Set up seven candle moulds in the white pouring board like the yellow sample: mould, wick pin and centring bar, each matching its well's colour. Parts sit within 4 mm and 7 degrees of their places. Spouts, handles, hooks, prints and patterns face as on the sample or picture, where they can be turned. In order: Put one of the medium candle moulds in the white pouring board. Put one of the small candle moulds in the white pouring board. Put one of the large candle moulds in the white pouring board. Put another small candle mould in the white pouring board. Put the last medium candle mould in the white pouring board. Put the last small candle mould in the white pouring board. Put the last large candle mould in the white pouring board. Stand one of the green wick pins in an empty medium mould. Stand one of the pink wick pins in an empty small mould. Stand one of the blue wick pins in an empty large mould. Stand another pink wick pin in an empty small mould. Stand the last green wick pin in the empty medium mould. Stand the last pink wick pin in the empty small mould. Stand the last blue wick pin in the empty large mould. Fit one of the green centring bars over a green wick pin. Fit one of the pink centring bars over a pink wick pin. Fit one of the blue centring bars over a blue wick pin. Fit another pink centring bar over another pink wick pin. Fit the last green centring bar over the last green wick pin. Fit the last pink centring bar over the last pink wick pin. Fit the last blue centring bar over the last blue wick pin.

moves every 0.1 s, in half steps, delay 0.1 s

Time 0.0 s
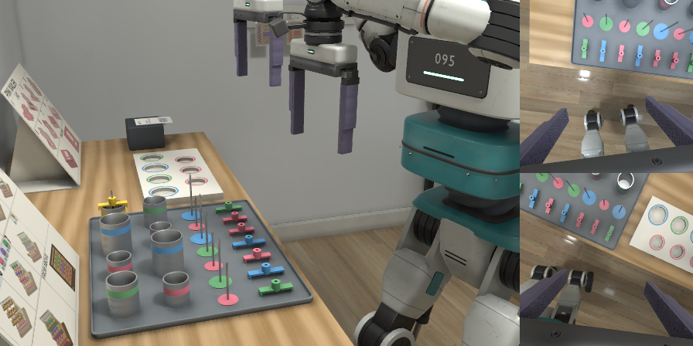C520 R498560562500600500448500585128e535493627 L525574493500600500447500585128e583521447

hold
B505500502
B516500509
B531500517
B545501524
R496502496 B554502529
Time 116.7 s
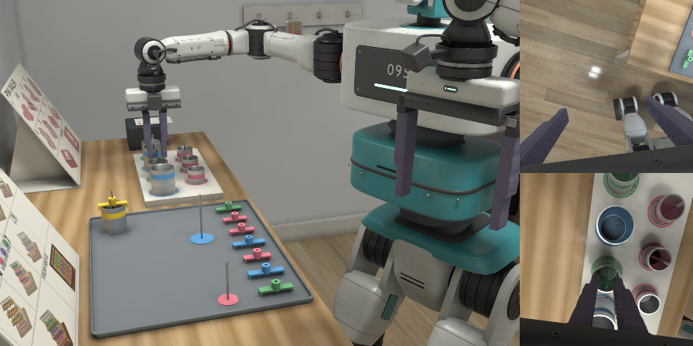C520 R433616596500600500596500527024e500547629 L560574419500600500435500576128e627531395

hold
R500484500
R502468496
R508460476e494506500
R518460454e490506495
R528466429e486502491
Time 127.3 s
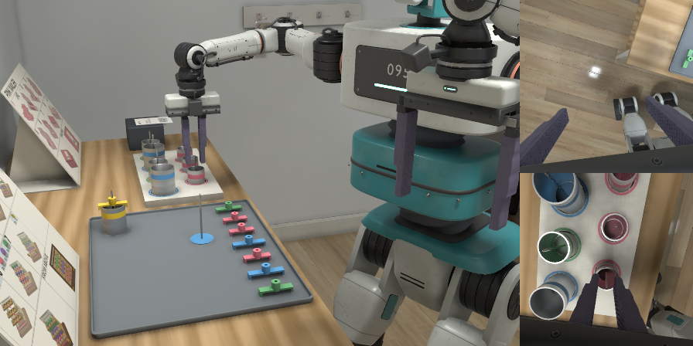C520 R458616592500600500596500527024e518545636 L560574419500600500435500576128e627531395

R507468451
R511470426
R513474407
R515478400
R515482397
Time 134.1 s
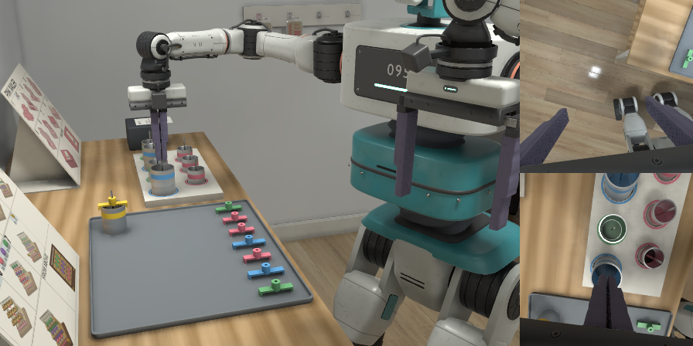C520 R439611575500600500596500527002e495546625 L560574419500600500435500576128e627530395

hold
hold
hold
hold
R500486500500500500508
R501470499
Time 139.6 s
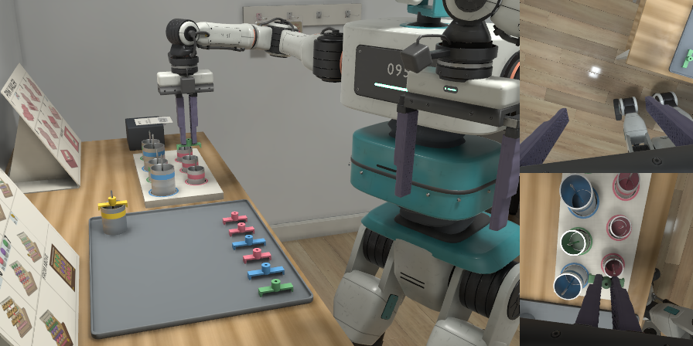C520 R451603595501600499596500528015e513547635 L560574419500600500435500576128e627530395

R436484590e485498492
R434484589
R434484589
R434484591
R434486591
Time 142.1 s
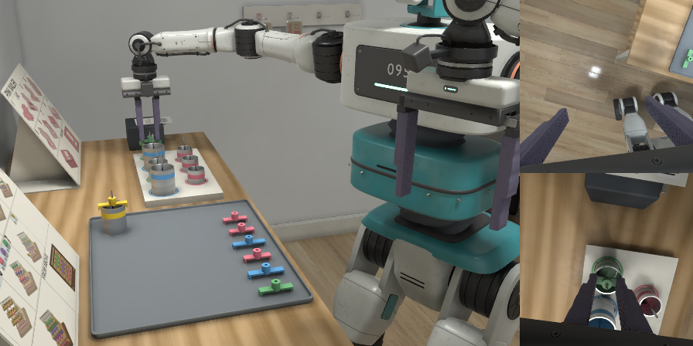C520 R420617639500600500596500527032e494546625 L560574419500600500435500576128e627530395

hold
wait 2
R500484500
R501464499
R505444490e507504507
R512436481
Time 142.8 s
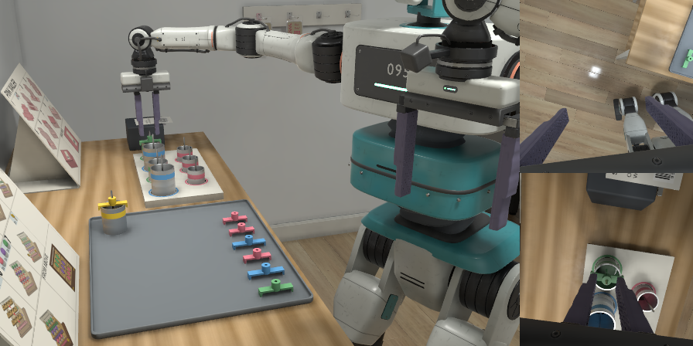C520 R421610639500600500596500528032e495546625 L560574419500600500435500576128e627530395

R528446456
R545464433
R556482415
R560498408e544504525
R560510406e540510521
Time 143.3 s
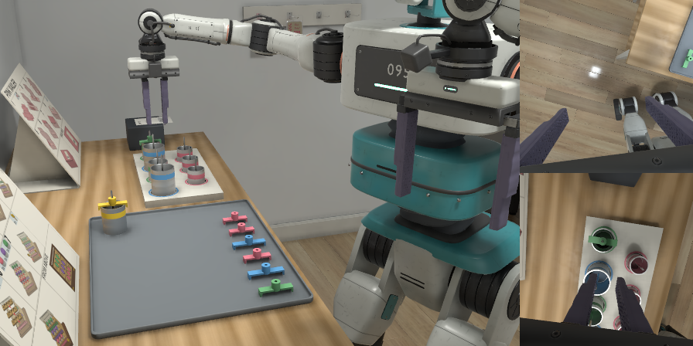C520 R432601620499600501596500528032e506545632 L560574419500600500435500576128e627530395

R560518406
R562520404
R562520404
R562520407e505504503
R562522407e500506500
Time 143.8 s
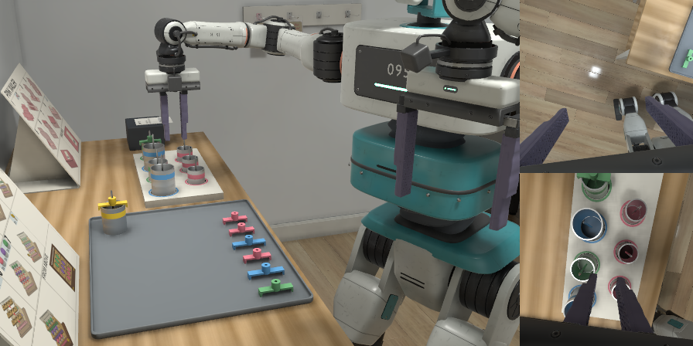C520 R448606595499600501596500528032e511546634 L560574418500600500435500576128e627530395

R560520406e492502497
R562520404e481502493
R562520404
R560520406
R560520408
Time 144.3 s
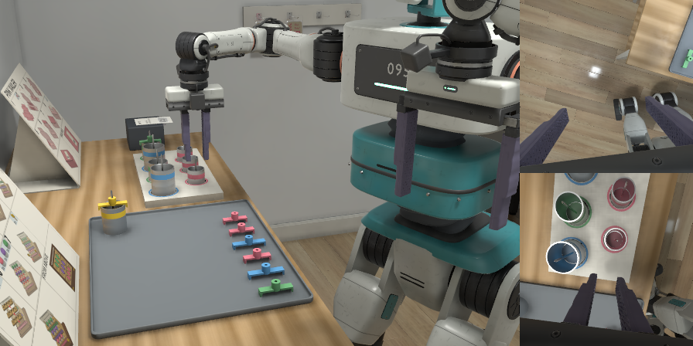C520 R464611570499600501596500527032e505546632 L560574419500600500435500576128e627530395

R559520407
R559522407
R559526410
R556530415
R548534425497500500500
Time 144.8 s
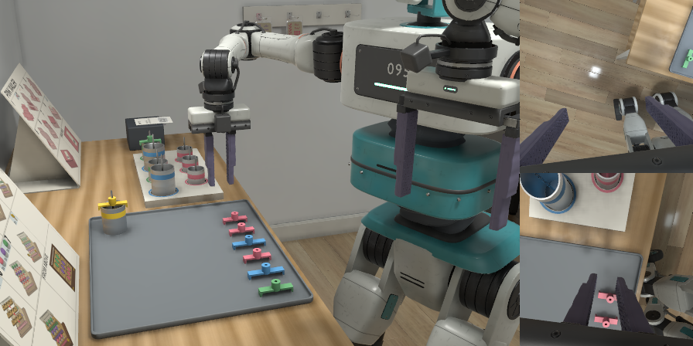C520 R478617547500600501596500528032e491546622 L560574419500600500435500576128e627530395

R534534448
R520528471
R508516488
hold
R500500500
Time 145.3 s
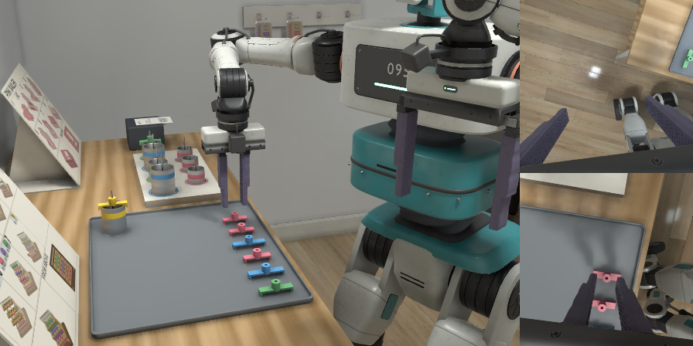C520 R484624537500600500596500528032e480549611 L560574419500600500435500576128e627530395

R500500500
R500502500
R500508500
R500516500
R500526500
R500530500
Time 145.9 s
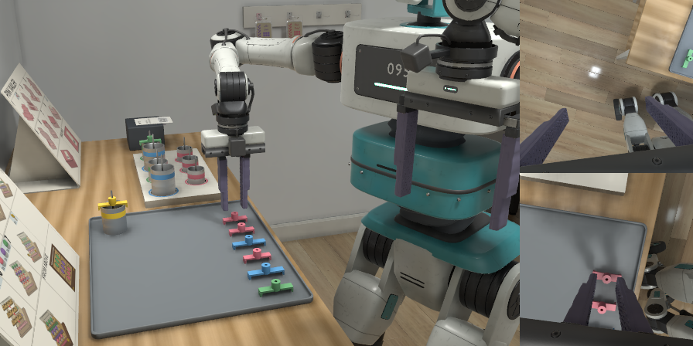C520 R484626537500600500596500528032e480550611 L560574419500600500435500576128e627530395

R500524500
R500516500
hold
R500502500
hold
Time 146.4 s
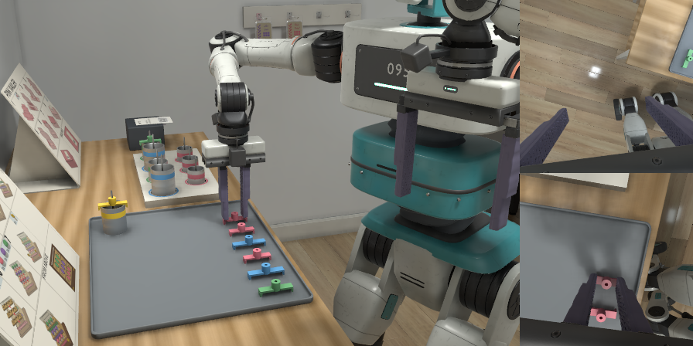C520 R484631537500600500596500528032e479551611 L560574419500600500435500576128e627530395

R500500500500500500476
hold
hold
hold
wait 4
R500484500
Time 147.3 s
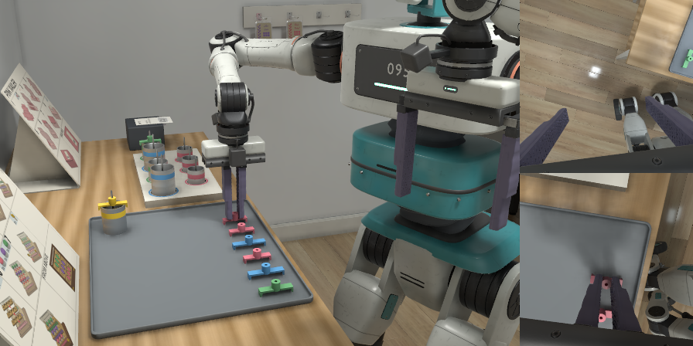C520 R484631537500600500596500528015e479551611 L560574419500600500435500576128e627530395

R498464504
R492444518
R484434536
R477436561
R469446579e573488569
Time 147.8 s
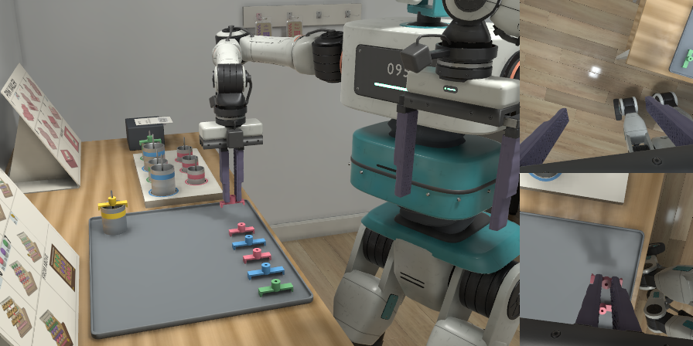C520 R482618542500600499596500528015e488547620 L560574418500600500435500576128e627530395

R463458590e583498565
R461470594e583504557
R459476598
R459480598
R459482598
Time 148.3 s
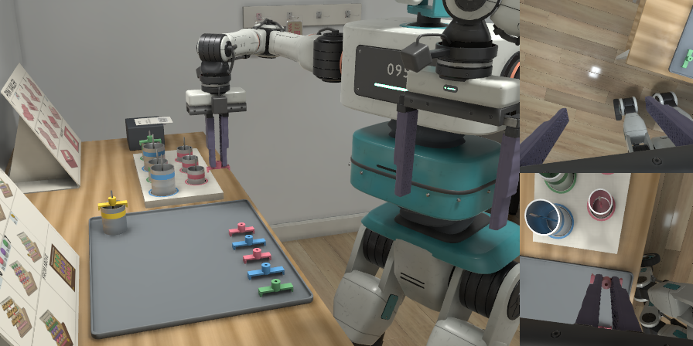C520 R472608568500600499596500527015e511547634 L560574419500600500435500576128e627530395

R458482597e551504518
R458482597e542506514
R458482597e532502509
R459482598e522500507
R458482597e515500505
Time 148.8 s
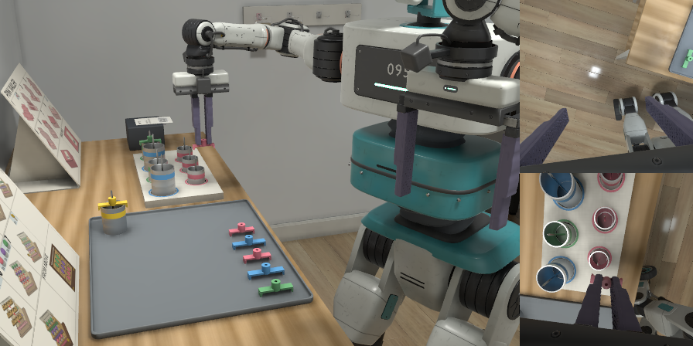C520 R461603594500600499596500527015e523547638 L560574419500600500435500576128e627530395

R458484597e507494499
R459486598e506476500
R459492598
R458500597
R461516586
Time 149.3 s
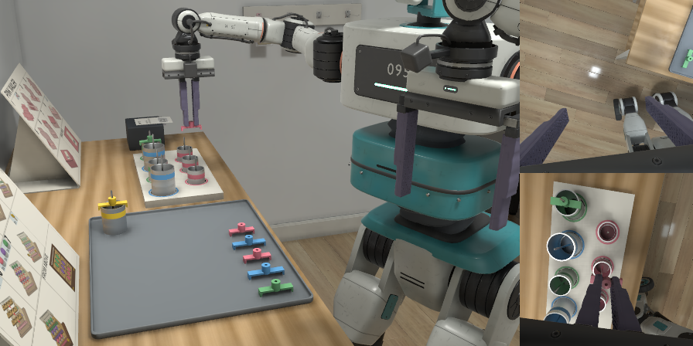C520 R451600622500600499596500527015e523544638 L560574419500600500435500576128e627530395

R468530569
R478536544
R489536521
R497522505
hold
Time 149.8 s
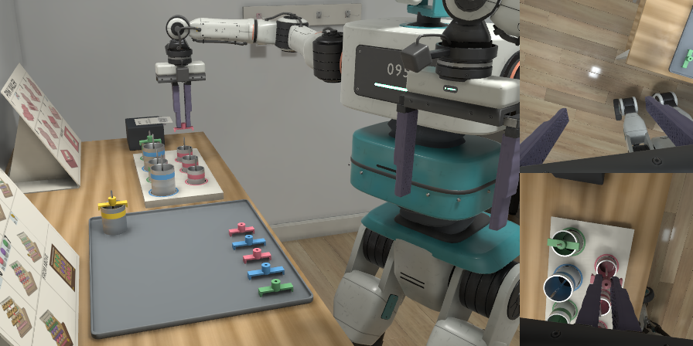C520 R445608635500600500596500528015e520544637 L560574419500600500435500576128e627530395

hold
R500514500
R499528501e494510500
R499530501
R499528499
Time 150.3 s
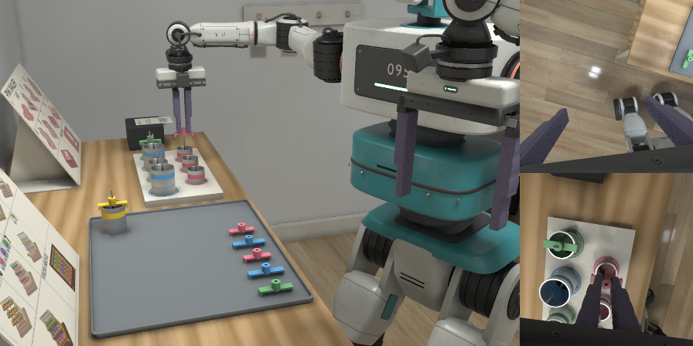C520 R445612635500600500596500528015e520545637 L560574419500600500435500576128e627530395

R501530499
R500532500
R500528500
R500522500500500500517
R500512500
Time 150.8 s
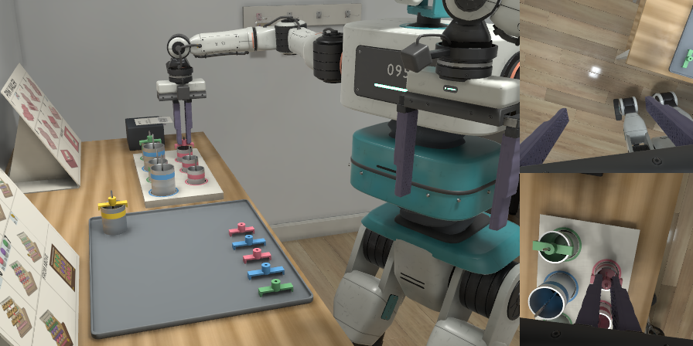C520 R445620635500600500596500527015e520545637 L560574419500600500435500576128e627530395

hold
R500500500
hold
hold
R500484500
R502466496
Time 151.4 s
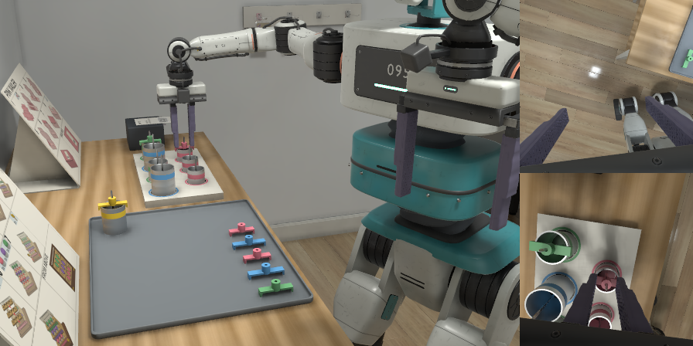C520 R445621635500600500596500527032e520545637 L560574419500600500435500576128e627530395

R508450482e504498502
R515444463e514500504
R525454435e514500504
R534470413
R539486403
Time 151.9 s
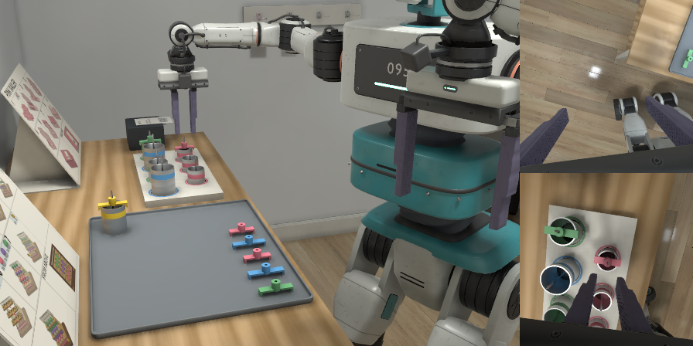C520 R449608624499600500596501528032e524544638 L560574419500600500435500576128e627530395

R541496399
R539506397e493502498
R539510397e487506498
R539512397e475506493
R539512397e469504493
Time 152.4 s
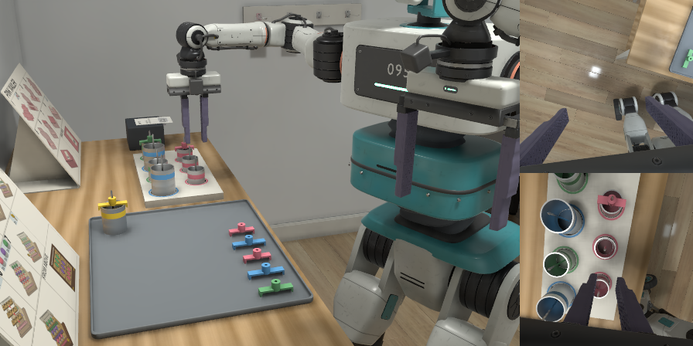C520 R459608597499600501596500527032e522544637 L560574419500600500435500576128e627530395

R539512397
R539510397
R541512399
R541512399
R538510399
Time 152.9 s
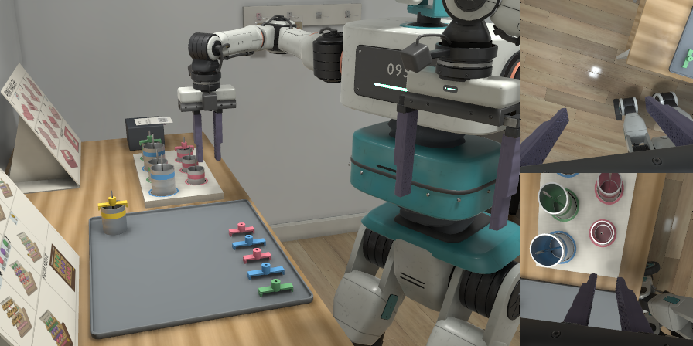C520 R469611572500600501596500528032e510544634 L560574419500600500435500576128e627530395

R538510399
R539512397
R541512399
R538510399
R538512399e416516401
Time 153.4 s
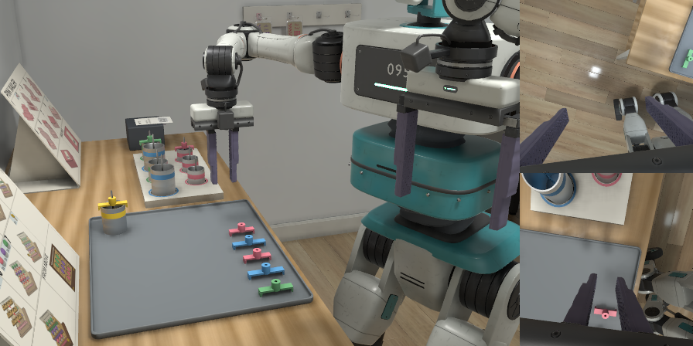C520 R479614544500600501596500528032e486547618 L560574419500600500435500576128e627530395

R539514400e427512391
R539516400
R536522406
R533528417
R523530442
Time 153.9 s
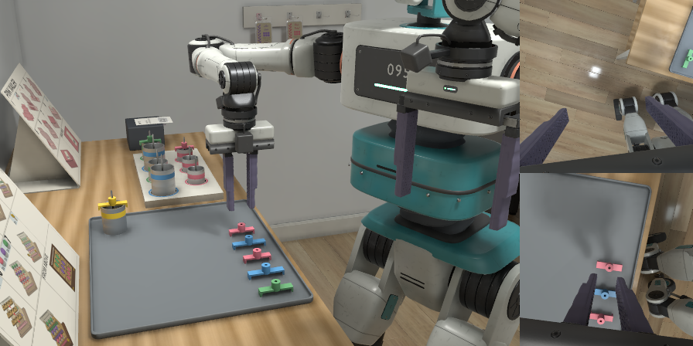C520 R489618517500600501596500527032e466552588 L560574418500600500435500576128e627530395

R513526467
R506516486
hold
hold
hold
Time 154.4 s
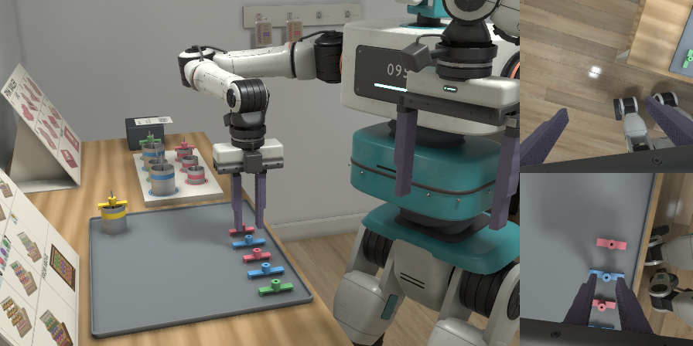C520 R493624508500600500596500527032e464555577 L560574419500600500435500576128e627530395

hold
R499508501
R499518501
R499526501
R500528500
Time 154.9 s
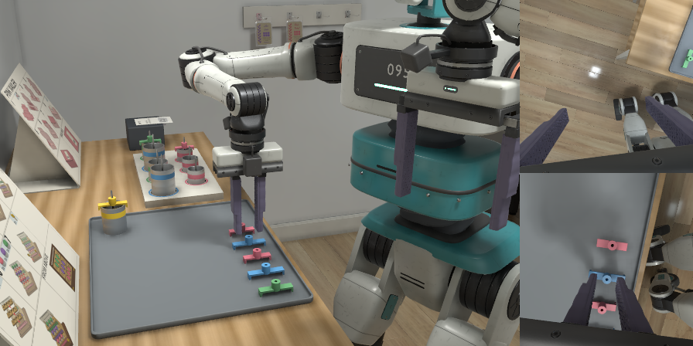C520 R492627508500600500596500527032e464557577 L560574419500600500435500576128e627530395

R500524500
R501516501
R500508500
hold
R500500500
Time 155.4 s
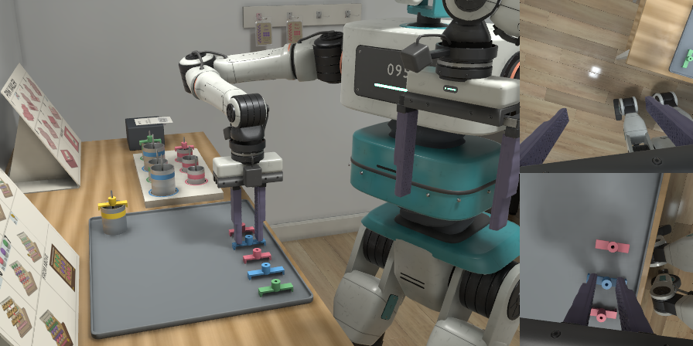C520 R492631508500600500596500527032e464558577 L560574419500600500435500576128e627530395

R500500500500500500476
hold
hold
hold
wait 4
R500484500
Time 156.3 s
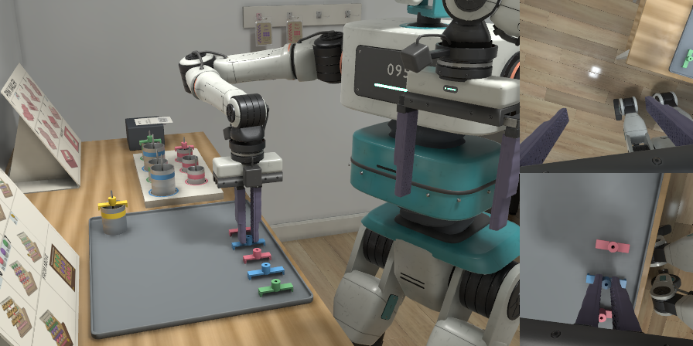C520 R492631508500600500596500527015e464558577 L560574419500600500435500576128e627530395

R500464503
R492442512
R485430525e502460536
R472432547
R458444567
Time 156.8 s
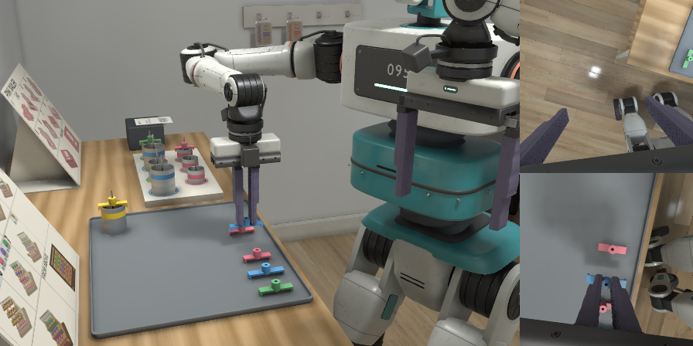C520 R491620511500600500596500528015e465553581 L560574418500600500435500576128e627530395

R450462582
R447476588
R444482590
R444482590
R444482590
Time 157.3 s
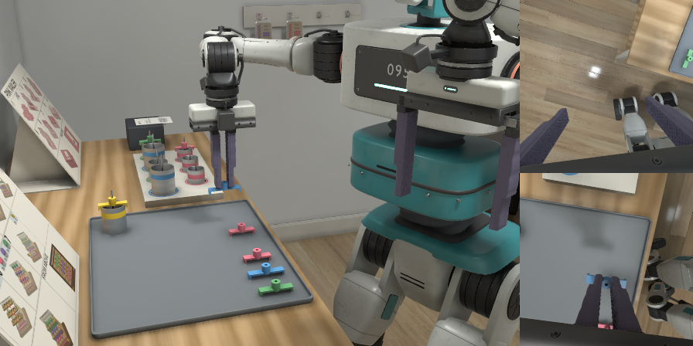C520 R478609532500600499596500528015e477548608 L560574419500600500435500576128e627530395

R443482589
R443482589
R446482589
R446482589
R444482590e542502529
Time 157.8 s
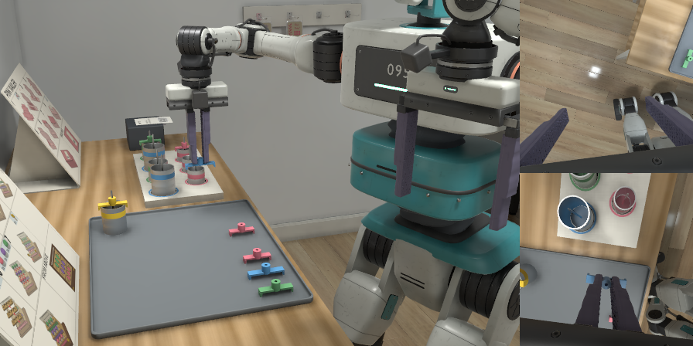C520 R462604560500600499596500527015e497545627 L560574419500600500435500576128e627530395

R444482590e533506522
R444482588e525506515
R444482588
R444482590
R444484590
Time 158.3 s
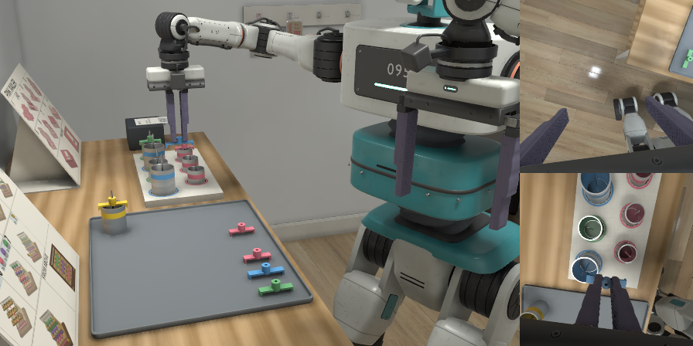C520 R448599582500600499596500527015e504546631 L560574419500600500435500576128e627530395

R444484590
R443488589
R443494589
R447504582e481502490
R454514571e479506489
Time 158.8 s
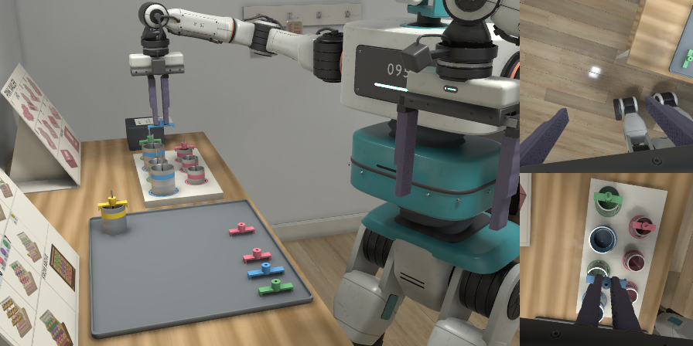C520 R432596609501600499596500527015e502546630 L560574419500600500435500576128e627530395

R466524546
R480528523
R493518507
R499506501
hold
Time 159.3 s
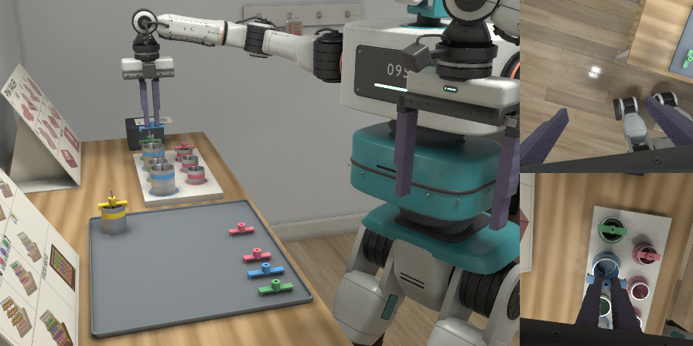C520 R427601618500600500596500528015e500546629 L560574419500600500435500576128e627530395

hold
R499514499
R499528499
R499532499
R500528500
